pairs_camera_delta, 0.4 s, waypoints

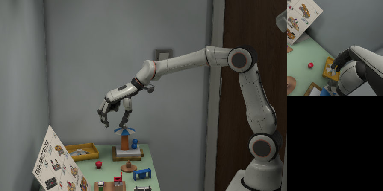R -131 124 1976, -16 94 32, -97 -10 -20, 44, tips 21 33 176, 34 99 178, 9 99 177, -14 57 90, -30 56 83. Camera 1581, 1 -96 -26

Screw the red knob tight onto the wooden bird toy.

position x=-67 y=+129 z=-63 rotation rx=-2.4 ry=-13.4 rz=-13.0 grip=-1 thumb thumb_x=+0 thumb_y=+0 thumb_z=-1 index index_x=+0 index_y=+0 index_z=+0 middle middle_x=+1 middle_y=+1 middle_z=+0 ring ring_x=+0 ring_y=+0 ring_z=+3 little little_x=+0 little_y=+0 little_z=+1
